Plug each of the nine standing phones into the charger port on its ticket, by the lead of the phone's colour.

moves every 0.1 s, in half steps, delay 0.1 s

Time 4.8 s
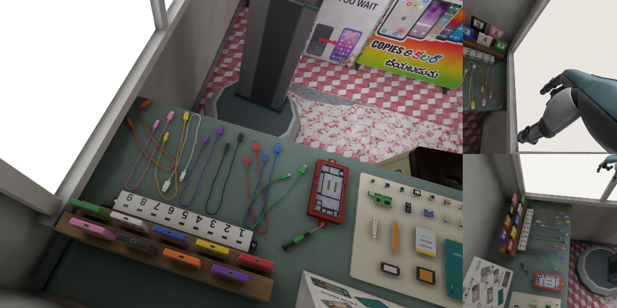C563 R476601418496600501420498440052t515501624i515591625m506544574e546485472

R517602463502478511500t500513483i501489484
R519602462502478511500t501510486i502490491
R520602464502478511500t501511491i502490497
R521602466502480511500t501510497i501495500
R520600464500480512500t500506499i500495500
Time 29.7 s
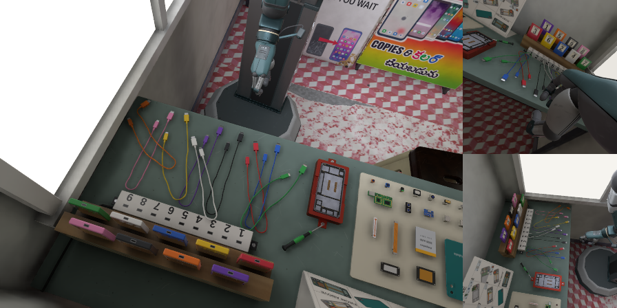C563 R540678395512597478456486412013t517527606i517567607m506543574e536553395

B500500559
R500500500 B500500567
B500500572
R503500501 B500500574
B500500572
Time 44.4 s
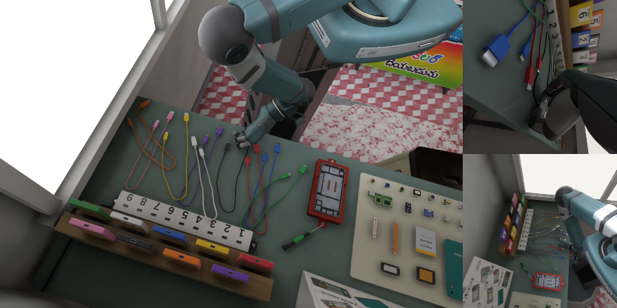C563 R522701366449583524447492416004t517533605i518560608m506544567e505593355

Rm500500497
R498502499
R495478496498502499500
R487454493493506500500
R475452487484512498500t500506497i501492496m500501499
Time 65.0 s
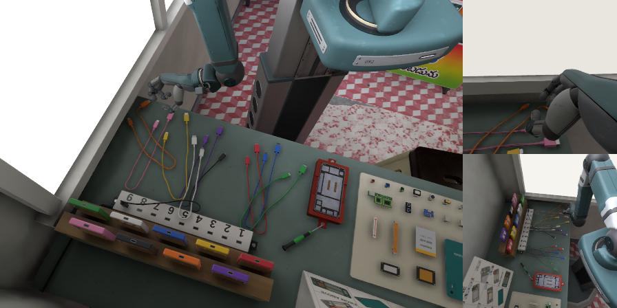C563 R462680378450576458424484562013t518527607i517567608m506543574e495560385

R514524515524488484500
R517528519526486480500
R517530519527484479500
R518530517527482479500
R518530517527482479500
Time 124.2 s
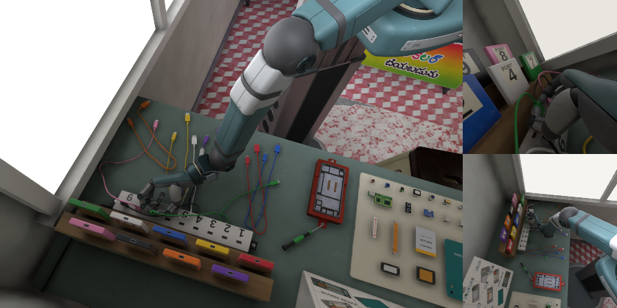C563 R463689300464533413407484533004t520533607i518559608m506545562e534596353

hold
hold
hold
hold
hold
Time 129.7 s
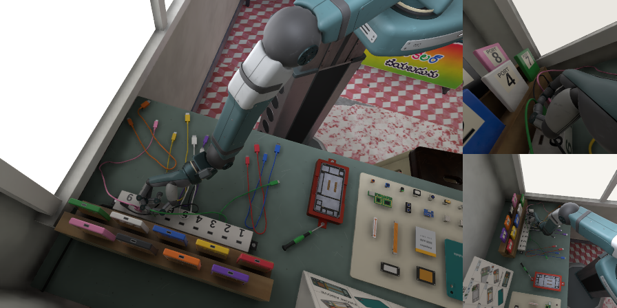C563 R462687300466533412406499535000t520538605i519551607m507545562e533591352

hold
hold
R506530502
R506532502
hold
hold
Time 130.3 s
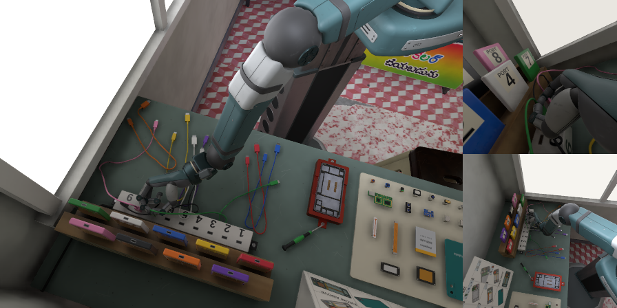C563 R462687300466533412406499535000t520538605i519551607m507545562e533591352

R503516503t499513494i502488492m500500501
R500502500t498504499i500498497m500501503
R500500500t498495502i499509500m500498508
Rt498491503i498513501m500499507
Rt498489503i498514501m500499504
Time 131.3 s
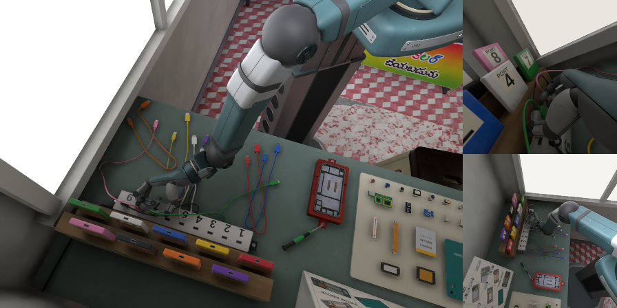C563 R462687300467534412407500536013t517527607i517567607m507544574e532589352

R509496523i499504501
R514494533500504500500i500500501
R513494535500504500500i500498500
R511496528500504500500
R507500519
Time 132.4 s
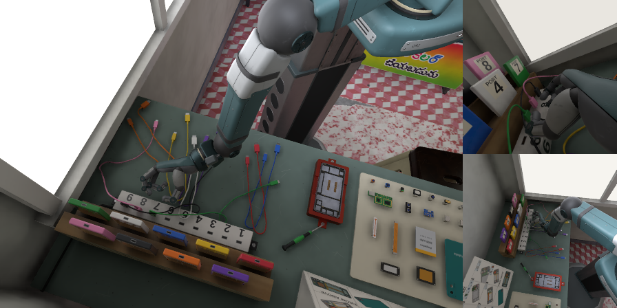C563 R465685310463534414408500539016t517526607i517569608m507544574e530584355

R544466541521498500500
R555466534531492498500
R559470527535488496500
R558472521537486497500t499496500i500503500
R558472518535484496500
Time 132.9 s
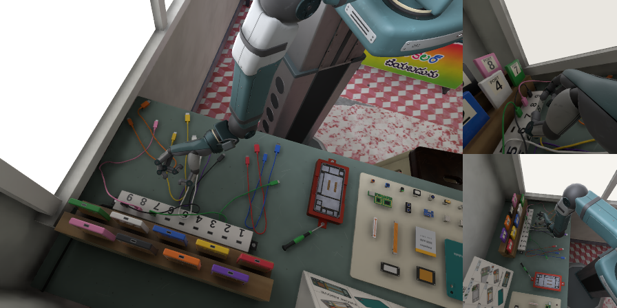C563 R480677321469557424406491532017t517525607i517569608m507544574e528564356

R557474517534484497500
R556474514534482497500
R556476514532480496500
R555476513532480496500
R555476513532478496500
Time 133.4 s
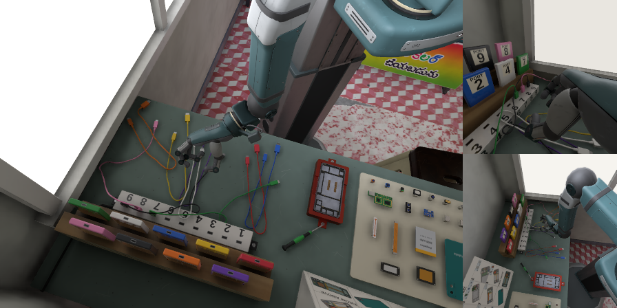C563 R494672326481577439402487515021t517522607i517572608m507544574e532547356

R555476513532478496500
R552478513531478495500
R552478513528476495500
R552478513528476495500
R552480513528474495500
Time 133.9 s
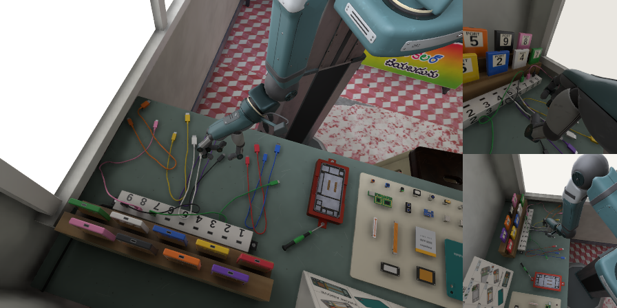C563 R508666331494592461401489490021t517522607i517572608m507544574e538532356

R552480510528474495500
R551480512525474495500
R551480512525472495500
R551480512525470495500
R549480511525470495500
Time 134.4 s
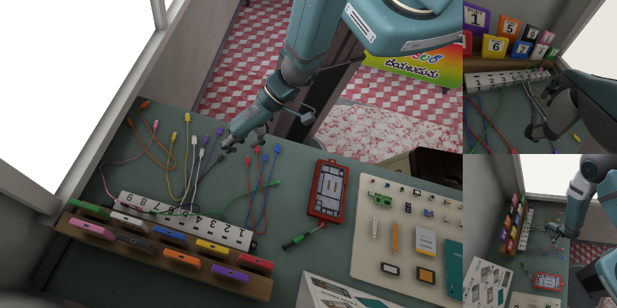C563 R522661335504599485407499464021t517522607i517572608m507544574e546520357

R549480511522470495500
R548482512521472494500
R539486510517476496500
R527490505511482496500
R516494503507490498500
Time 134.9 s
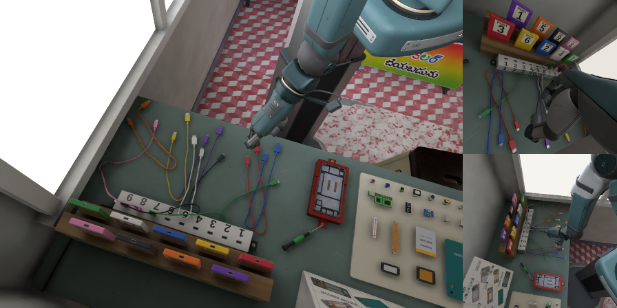C563 R534656339509599505418510443021t517522607i517572608m507544574e553513358

hold
hold
hold
hold
R498512490499506492500t501505500i501495500
R497524482499514486500
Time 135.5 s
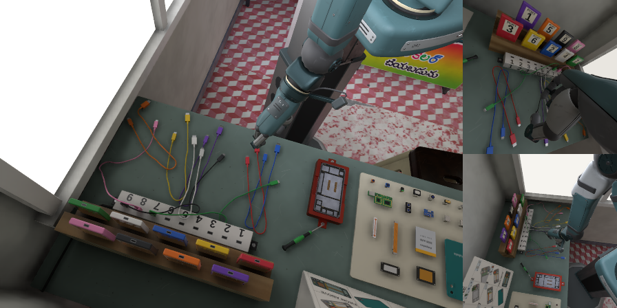C563 R535656340510599507420513442021t517522607i517571608m507544574e554513357

R497532476500518482500i500495500
R497538473500520479500t500502500i500497500
R496540470501522477500t500502500
R495540469503524479500t500502500
R495540469503524479500t500499499i500498499
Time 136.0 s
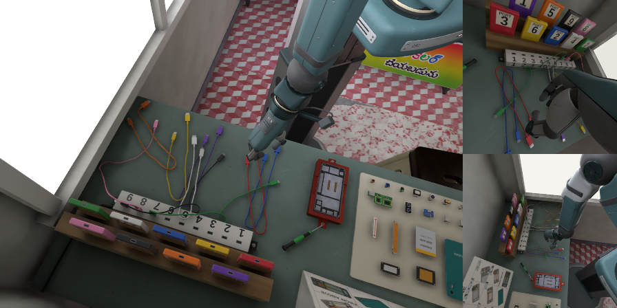C563 R535667332531595504414530459012t517528607i518565608m507544574e550521351

R498540469504526480500t500502498i501495498m500500498
R498540469506526481500t500500499i500499499m499500500
R496540470504524483500t500503499i500498499m500500499
R497534476506520487500t500500501i499503501m500500501
R497524485503514490500m500500501
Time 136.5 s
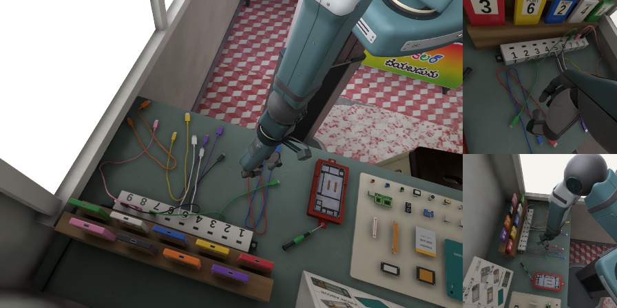C563 R535676324546589500413545479008t517530605i518562607m506544573e547531344

R499510492
R501502498500502500500
hold
R500500500500500500500
hold
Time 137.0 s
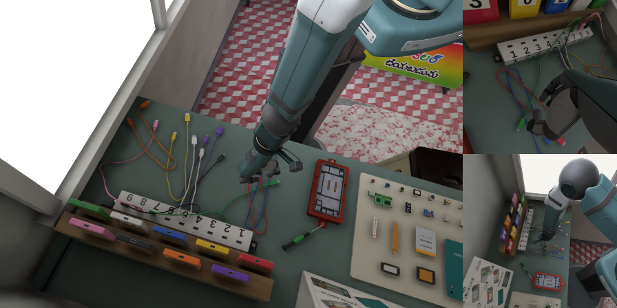C563 R535678322549587499414548484010t517529606i517565608m506544574e547533344

hold
B491500500
B476500500
B460500500
B451500500
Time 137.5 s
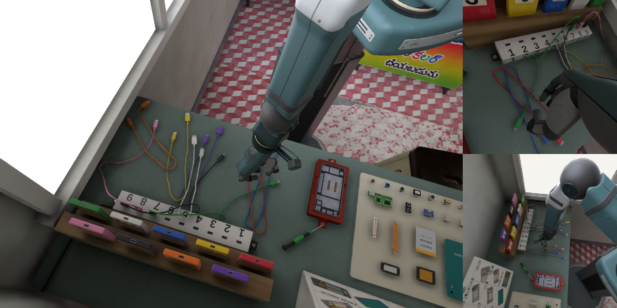C563 R533679328549587499414548484010t517529606i517565608m506544574e544533352

B448500500
B453500500
B465500500
B481500500
hold
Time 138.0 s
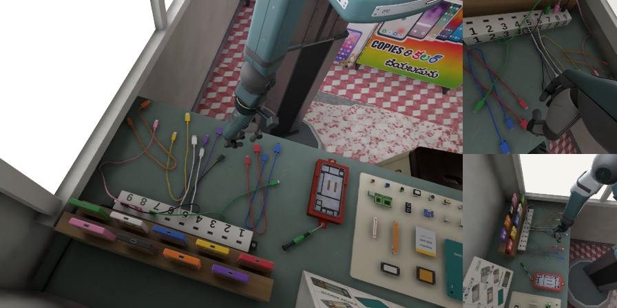C563 R524678351549587498414548483010t517529606i517565608m506544574e536533372

hold
hold
hold
hold
R504502495502508494500
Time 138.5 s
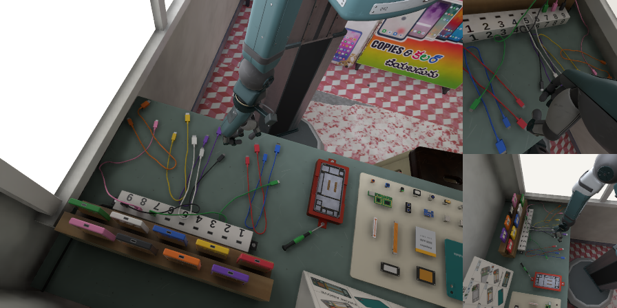C563 R524678351549587499414548483010t517529606i517565608m506544574e536533372

R506506490506518490500
R506510487509524487500
R509512487512528484500
R510512485514530483500
R510510485514532483500
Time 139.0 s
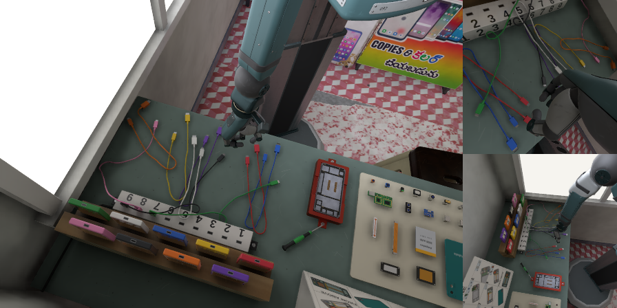C563 R526680348558581494419559504010t517529606i517565608m506544574e537536369

R510510485516532485500
R510510485516530487500
R512510484518530489500
R512510484520530489500
R512510484522528490500
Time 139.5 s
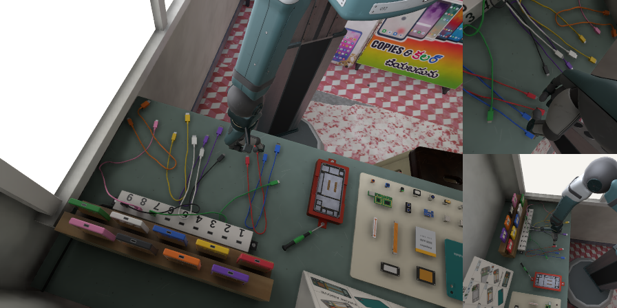C563 R530683343566575488433565536010t517529606i517565608m506544574e538542364

R510512485521528491500
R512510484522528493500
R512510484524528494500
R512510484525528495500
R512510484527526497500
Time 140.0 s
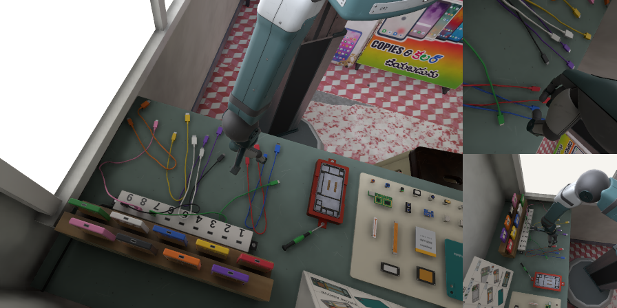C563 R533686339567573486451558565010t517529606i517565608m506544574e540551359

R513510482527526499500
R512510484527526499500
R512510484528524501500
R512508484530522502500
R513508482529522504500
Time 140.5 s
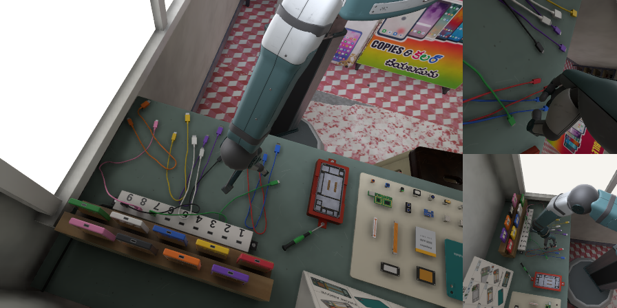C563 R536688334565576490469538587010t517529606i517565608m506544574e543562354

R513510482530520505500
R513510482530520508500
R511510481530520508500
R510510482532518509500
R512510484531516510500
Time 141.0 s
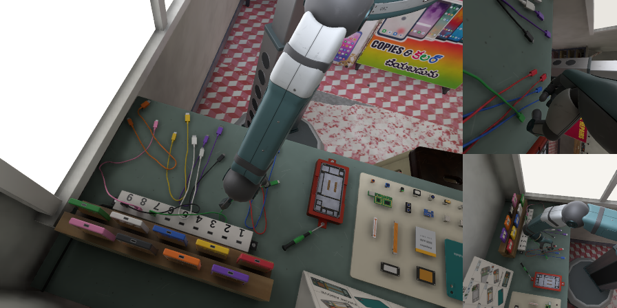C563 R539691329559581501486510599010t517529606i517565608m506544574e548579351

R509508487525512508500
R508504491519508506500
R503502497
hold
hold
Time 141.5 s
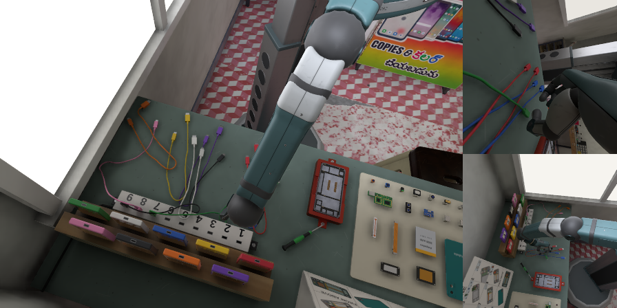C563 R541692327554583510494492599010t517529606i517565608m506544574e552590351

hold
hold
hold
R498498499e498494496
Re495492493
Re495492493
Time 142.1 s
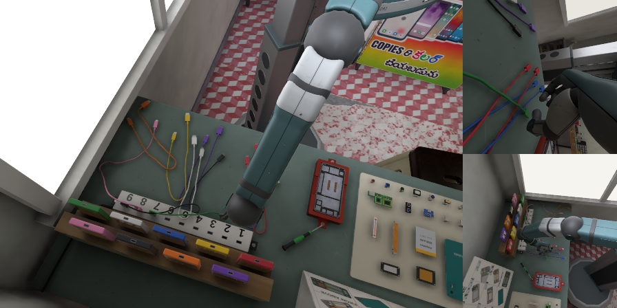C563 R541692327554583510494492600010t517529606i517565608m506544574e551589350

R500498500e497492495
R502500501e498496496
R502502501e500500497
hold
R500500500
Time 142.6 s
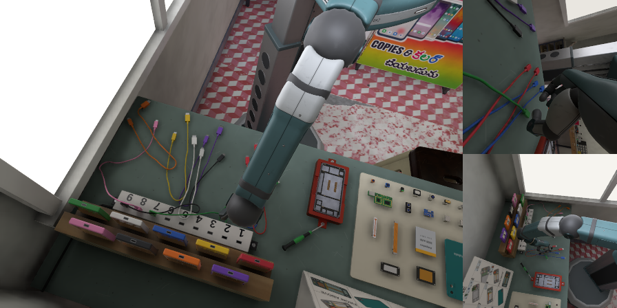C563 R541693327554583510494492600010t517529606i517565608m506544574e551588349

hold
hold
hold
R516512500500500506500
R528524501501500508500
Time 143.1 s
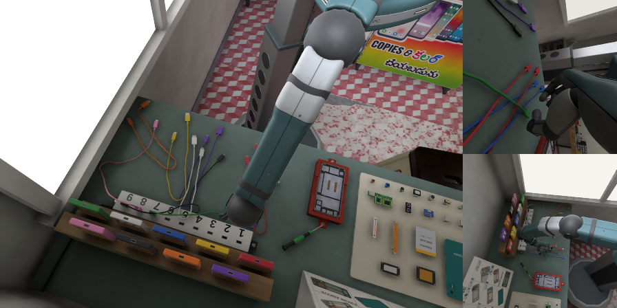C563 R542693327553584510494492600010t517529606i517565608m506544574e551588349

R528532501501498508500
R520534501
R510528501500500503500
R503520500
R500512500
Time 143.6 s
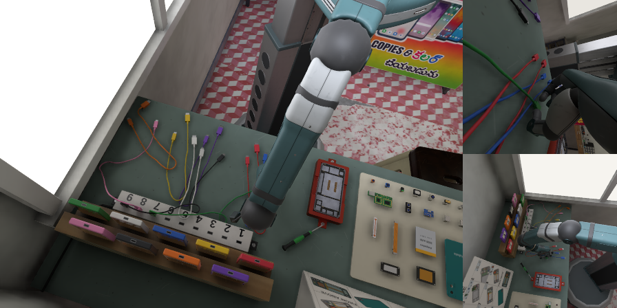C563 R546701327549586511494491599010t517529606i517565608m506544574e555593348

R500508500
hold
Rt501499501
Rt502504501i501495500
hold
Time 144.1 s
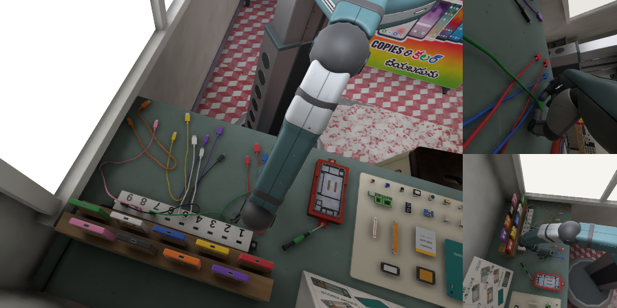C563 R546702327549586510494492599008t516531605i518563608m506544574e555593348

Rt501504501i500495500
Ri500495500
Ri500495500
Rt501502501i500495500
R500504503t501500500i500498499
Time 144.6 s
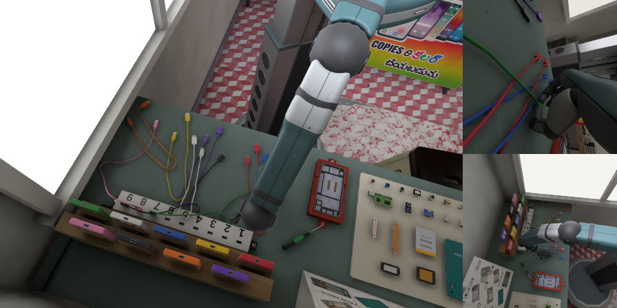C563 R546701327549586510494491599002t516534606i518558608m506544574e555593348

Ri500498498m500500497
Rt501501499i500497498
Rm500500497
Rm500500497
hold
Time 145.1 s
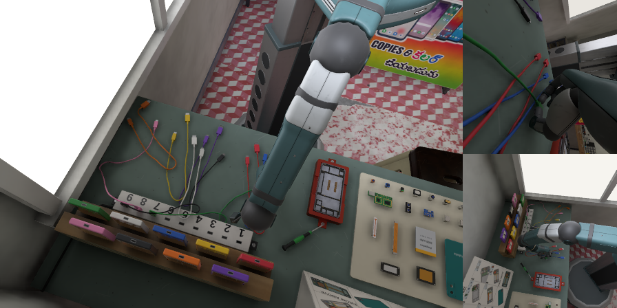C563 R546702327549586510494491599002t517534605i518558607m506544570e555593348

hold
R508502507t501503499i501495498
R512502513500500500500t502507497i502491496m500500498
R511504512501506511500t501510496i502489494m500500497
R506506505502514523500m500500497
R503506503501520527500i502489494m500500497
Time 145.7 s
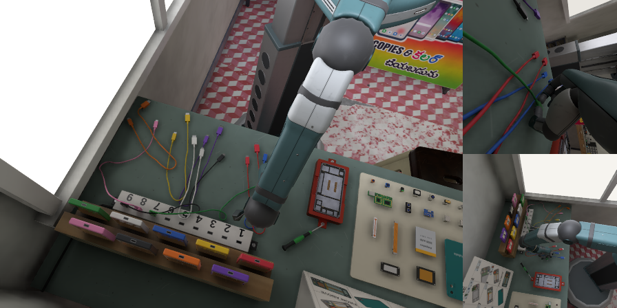C563 R548702328542590508499491600001t517535605i518557608m506544566e555588347

R503506503502522528500m500500497
R502506501503522527500t502510495m500501498
R502506501505522525500
R502506501508524525500
R499506502506522521500
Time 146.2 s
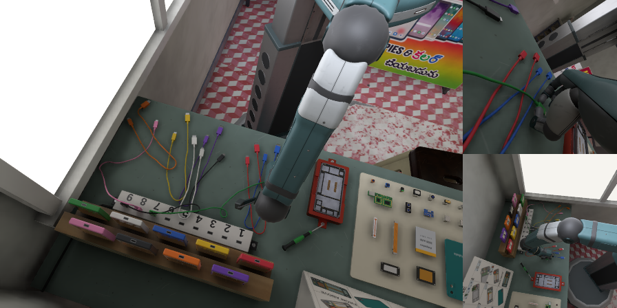C563 R548702328522597505519491598001t516535605i518557608m506545563e557583345

R499506502500504503500
R497504503496486483500
R497504503497476473500
R499506502496474470500
R499506502496476470500
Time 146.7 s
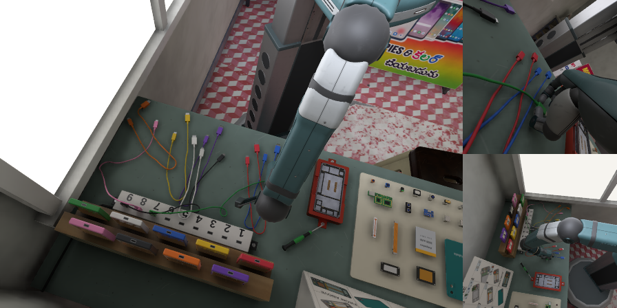C563 R548702328529596506513490599001t517535605i518558608m506545563e556584346

R499506502498476469500
R499506502499476467500
R499506502500478466500
R499506502500480466500
R500506500502482467500
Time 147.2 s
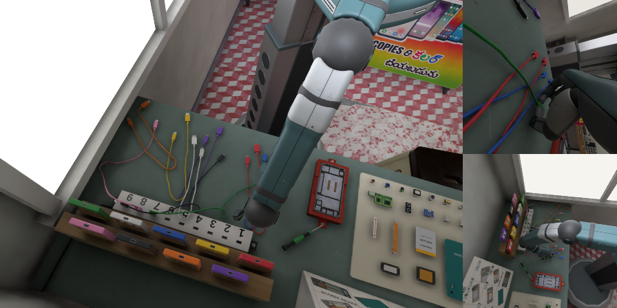C563 R548701329553584513490491599001t517535605i518558608m506545563e555595348

R502506501503488479500
hold
hold
R499478504498500499500
R495450506494500500500
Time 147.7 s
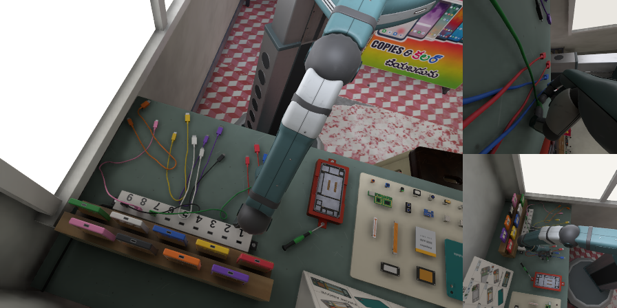C563 R549701329562576518482492598001t517535605i518557608m506545563e554598349

R481436513482502500500
R468436522470502501500t501509496m500500499
R460442529465502504500t501510495i502488493
R461452530465500507500
R462458528465498507500
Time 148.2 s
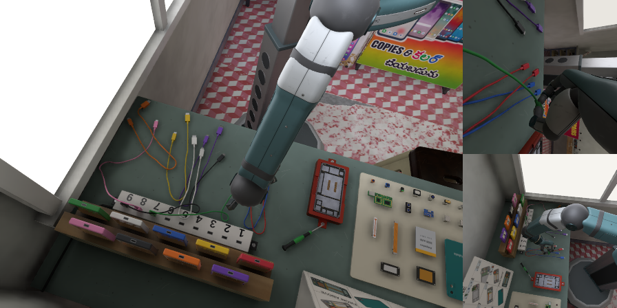C563 R541686333560580499483514597001t517535606i518557608m506545563e546564353

R464462527465498510500t501508496i502490494
R462464528465498513500t501505498i502493496
R462464528467496514500t500503499i501494497
R461466527469496515500
R459468526469496518500
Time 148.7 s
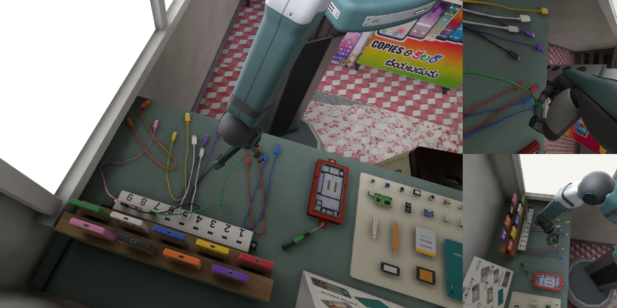C563 R528675341551581472476545586002t517534606i518557608m506545563e542541366

R458470524470496519500t500504498
R455472525470494522500
R452474525472494523500
R451476524475494526500
R448478524477494527500
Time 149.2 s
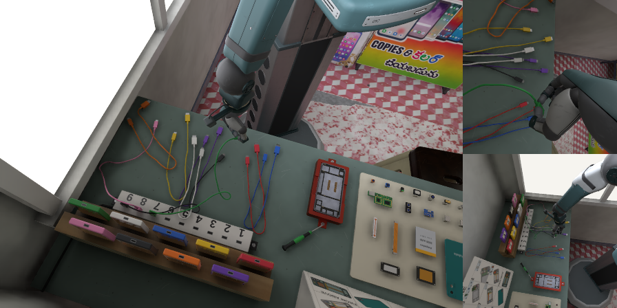C563 R516668347538580454463559572002t517534606i518557608m506545562e540528379

R446480522478494529500
R444484523480494530500t500505498i501494496
R441486523481494531500
R438486523484492534500
R438488523487492534500
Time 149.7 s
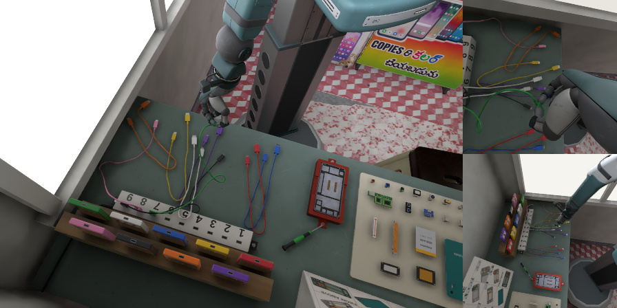C563 R499663353517578440440557556002t517534606i518557608m506545562e538524388

R436492522488494535500t501506497i502493496
R436494522488494535500t501507496i502492495
R434492522491494535500t501508496i502491495
R435492520493494536500t501509496i501490494
R435494520494494537500t501510495i501489493
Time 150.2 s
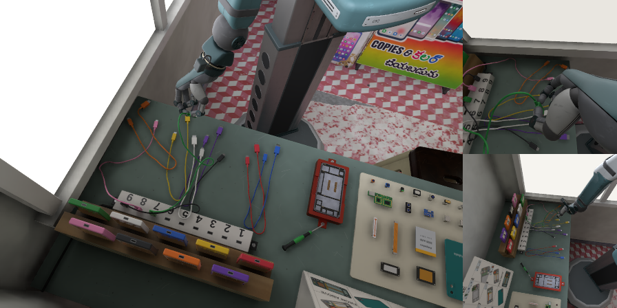C563 R483660357499575434423541548001t517534606i519557608m506545562e532528393

R435496520497494537500
R435496520498496536500
R436496519500496537500
R439496519500496537500
R440496517501496535500
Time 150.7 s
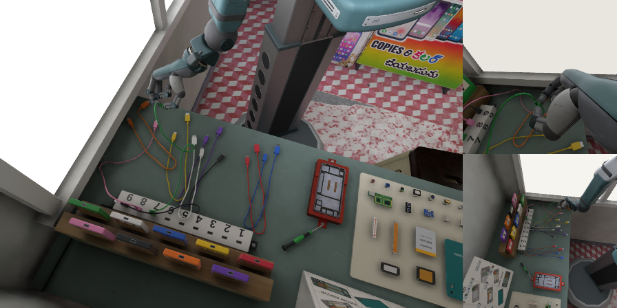C563 R465659362478570432411513543002t517534606i518557608m506545562e524537396

R450496515502498531500t501509495i502490494
R464498511502498523500t501508496i502491495
R481500507501500511500t501507496i502492495
Rt500504498i501494497
hold
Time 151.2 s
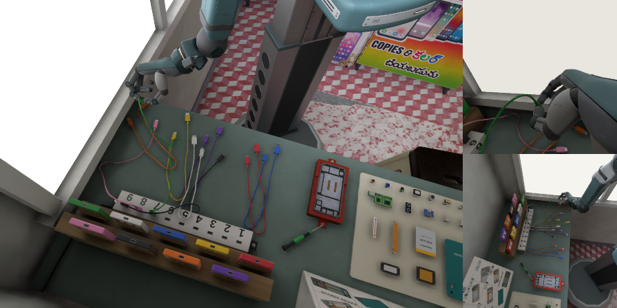C563 R454658365465565433409494542001t517534606i519557608m506545562e520543397

hold
hold
B504500500
B516500500
B532500500
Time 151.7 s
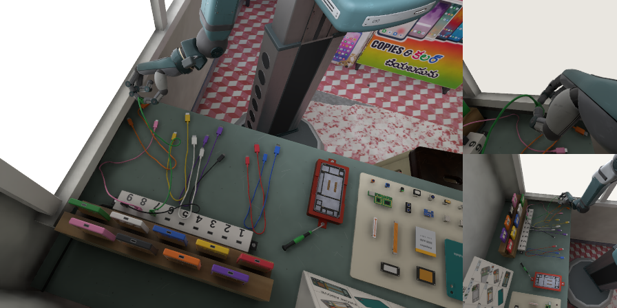C563 R455658363465565433409495542002t516534606i518557608m506545562e521543395

B546500500
B551500500
B550500500
B542500500
B528500500
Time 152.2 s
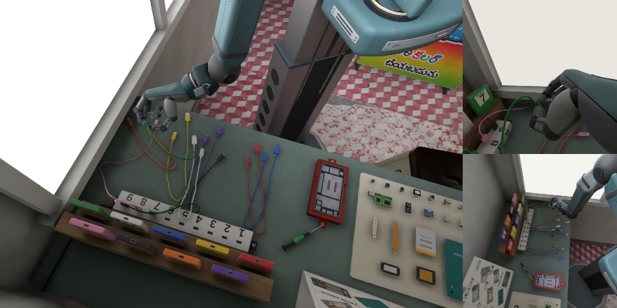C563 R464658339465565433409494542002t516534606i518557608m506545562e530543372

hold
hold
B500500500
hold
R502500494
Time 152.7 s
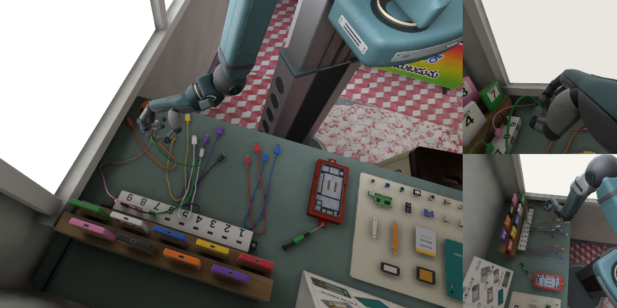C563 R465658337465565433409494542002t516534606i518557608m506545562e531543369

R492498493497500500500t501505498i502493496
R472494481490502502500t501506497
R454492458485502503500
R440490441480502504500
R431490436476504506500i501492495
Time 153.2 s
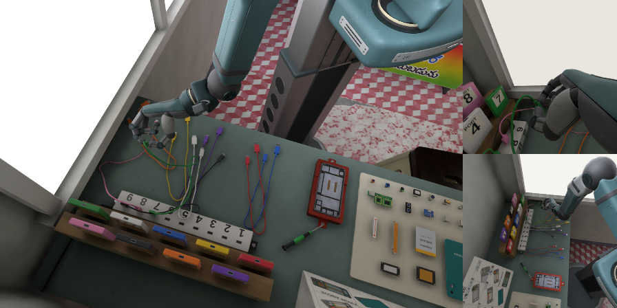C563 R458657330463559428410496543001t517534606i520557608m506545562e530547366

R427488435474504506500t501508496i501491494
R432488438475504505500t501510495i501489493
R447490452482502503500t502511494i501488492
R464492469487502502500t502513493i501487491
R482494487
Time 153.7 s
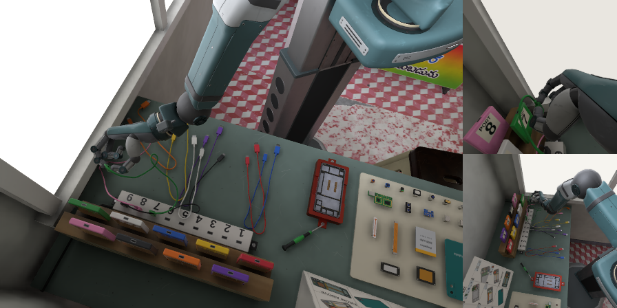C563 R440653313459542419411502546001t517534606i519557608m506545562e528557361

Rt501509496i502490494
Rt501506497i502493496
hold
hold
hold
